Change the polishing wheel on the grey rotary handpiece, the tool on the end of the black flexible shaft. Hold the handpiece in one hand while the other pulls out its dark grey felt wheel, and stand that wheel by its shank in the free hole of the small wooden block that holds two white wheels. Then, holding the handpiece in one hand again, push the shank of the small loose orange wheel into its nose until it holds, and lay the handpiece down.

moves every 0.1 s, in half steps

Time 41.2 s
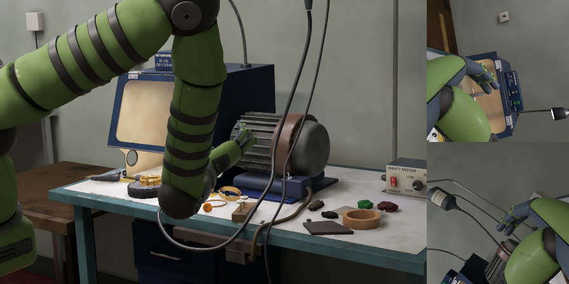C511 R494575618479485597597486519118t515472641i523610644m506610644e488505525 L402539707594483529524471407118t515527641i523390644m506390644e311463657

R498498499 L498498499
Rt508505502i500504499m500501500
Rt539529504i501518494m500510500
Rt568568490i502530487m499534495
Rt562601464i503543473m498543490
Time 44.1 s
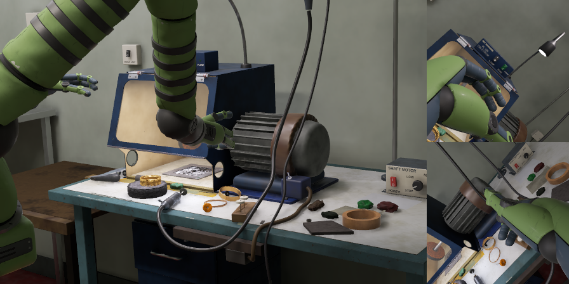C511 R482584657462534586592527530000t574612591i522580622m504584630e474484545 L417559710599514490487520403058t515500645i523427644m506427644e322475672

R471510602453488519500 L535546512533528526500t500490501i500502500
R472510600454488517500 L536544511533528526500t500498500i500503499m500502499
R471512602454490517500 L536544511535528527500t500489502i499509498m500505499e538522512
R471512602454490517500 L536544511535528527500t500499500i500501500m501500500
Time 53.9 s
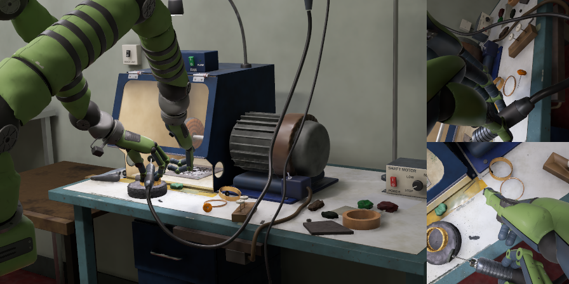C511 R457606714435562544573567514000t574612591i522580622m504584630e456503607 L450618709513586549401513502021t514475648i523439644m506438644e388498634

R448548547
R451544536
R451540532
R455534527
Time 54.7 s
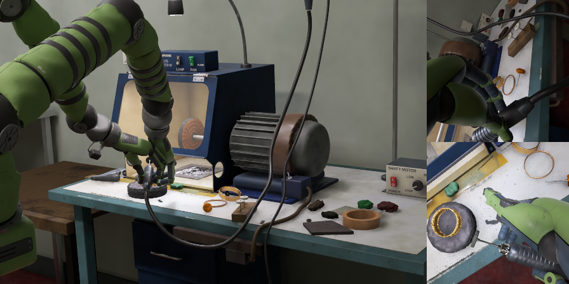C511 R442617725432561541571569514000t574612591i522579621m504582629e449513618 L449619709514585550401515503021t514475648i523439644m506438644e388499633

Rt498501500m500492494 L508488498
Rt499500500i500497499m500497499
Rt501500500i500499502m500499502
hold
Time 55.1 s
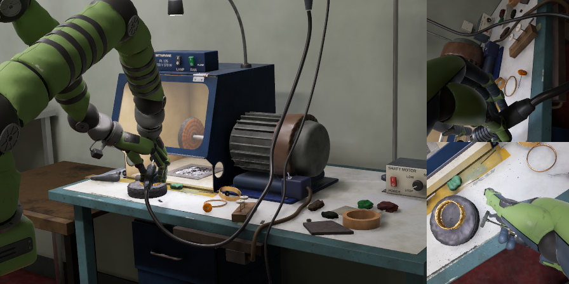C511 R438617726433562541572568514000t573612591i522573618m504575625e447511619 L450618708514585551401514502022t513475647i525439644m507437644e389499632

hold
hold
Ri499497498m500496498 Lt506466496
Rt499500500i499496497m500495497
Rt498501500i500496497m500495497
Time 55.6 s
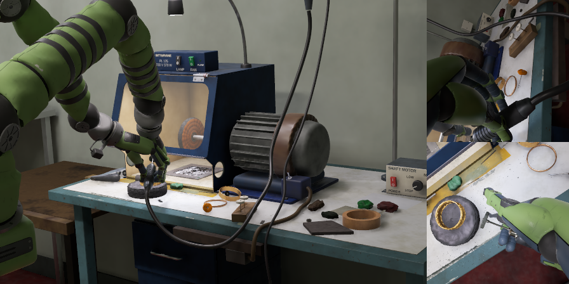C511 R438617726433562541572568514000t573612591i522569616m504570623e446511619 L450618708513585551401514502022t514475647i525439644m507437644e389499631

Rt497501500i500495497m500495497
Rt496502499i500495497m500495496
Rt496502499i500495496m500495496
Rt495502499i500496496m500495496
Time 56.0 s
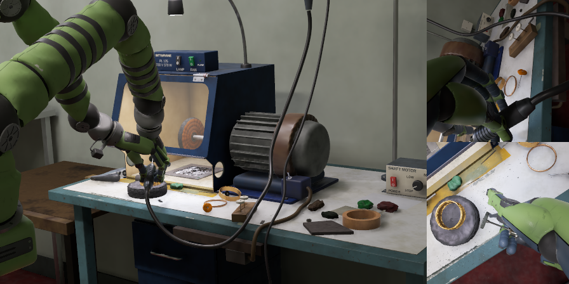C511 R438617726433562541572568514000t569615590i522563611m504564618e446511619 L450618708513585551401514502022t514475647i525439644m507437644e389499631

Rt495502499i500496496m500495496
Rt495502499i500496497m500496496 Lt506466496i495522491
Rt496501499i500496497m500496496
R498504496t497501499i500497497m500496496
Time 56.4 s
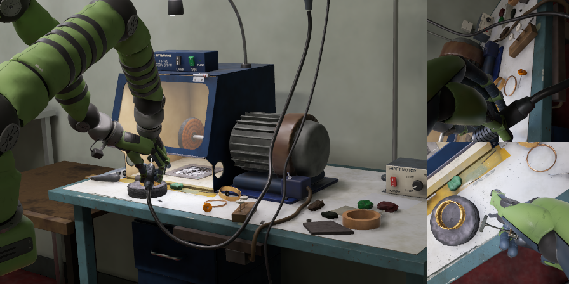C511 R438617726433562541572568514000t562617589i522558607m504558613e446511619 L450618708513585551401514502022t515475647i523438644m507438644e389499631

Ri500497497m500497496
R497506498i500497496m500497496
Ri500497496m501496496
R498506499t499500500i500497496m501497496
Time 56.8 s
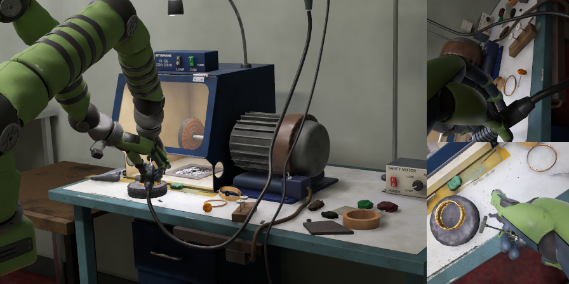C511 R438617726434562541572568513000t562617589i522554602m505554608e446511619 L450618708513585551401514502022t515475647i523438644m507438644e389499632

R499508497i500497496m500497496
R499508497i500497496m500497496
R498508499i500497496m500497496
R498508499i500498496m500497496
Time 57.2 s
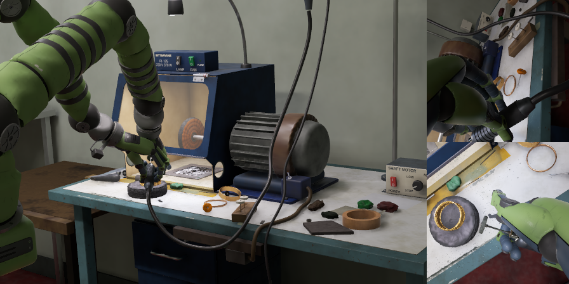C511 R438618726434563542573568513000t561617589i522550597m505550602e446512619 L450619709513585551401514502022t515475647i523438644m507438644e389499632

R498508499i500498496m500498496
R498508499i500498496m500498496
R497510498i500498496m500498496
R497510498506502502500i500498496m500498496
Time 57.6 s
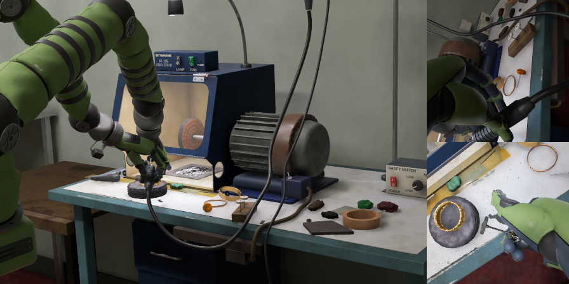C511 R439618727434563542573567513000t561617589i522548592m505548598e445512620 L450619708513585551401513502022t515475647i523438644m507438644e389499632

Ri500498496m500498496
R498510499i500499496m500498496
Ri500499496m500498496
R498510499i500499496m500499496
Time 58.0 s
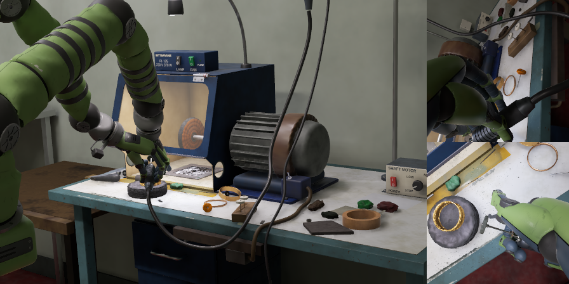C511 R438619727434563542573567512000t561617589i522546587m505545592e445513620 L450619708513585551401513502022t515475647i523438644m507438644e389499632

Ri500499497m500499496
R499508497i500499497m500499496
R499508497i500499497m500499496
Ri500499497m500499496
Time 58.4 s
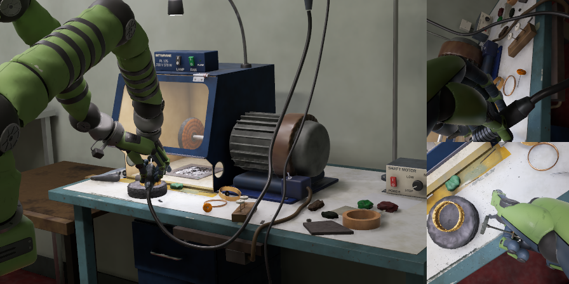C511 R438620727435563542573567512000t561617589i522545583m505544587e445514621 L450618708512585551401513502022t515475647i523438644m507438644e389499632

R499506497i500499496m500499496
R499506497i500499496m500499496
Ri500499495m500499495
Ri500500496m500499495
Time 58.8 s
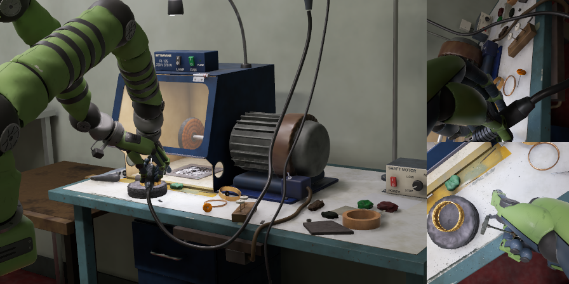C511 R438621728435563542573567512000t561617589i522543577m505543581e445514621 L450618708512585551401513502022t515475647i523438644m507438644e389499632

Ri500500496m500500495
Ri500500496m500500495
Ri500500496m500500495
Ri500500496m500500495
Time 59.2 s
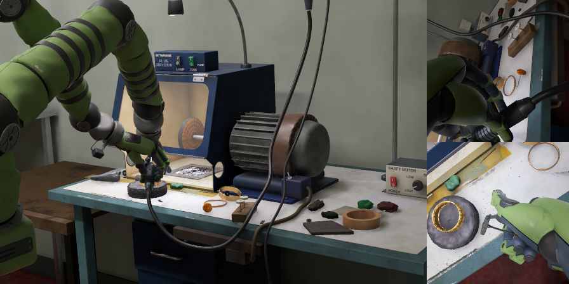C511 R438621728435563542573567512000t561617589i522543572m505542575e445514621 L450618708512585551401513502022t515475647i523438644m507438644e389499632

Ri501500496m500500495
Ri501500496
Ri500501496m500501496
Ri500501496m500501496
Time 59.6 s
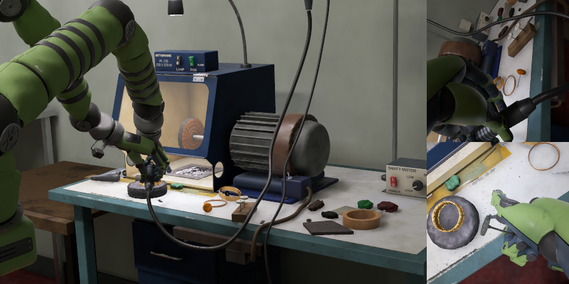C511 R438621728435563542573567512000t561617589i522544567m505541572e445514621 L450618708512585551401513502022t515475647i523438644m507438644e389498632

Ri500501496m500501496 Lt505469497i498521491m499512495
Rm500501496 Lt502486500i499510497m499506498
Ri500501496m500501496 Lt500501500i499500500m501500500
Rm500501496 Lt500501500i499499500m500499500
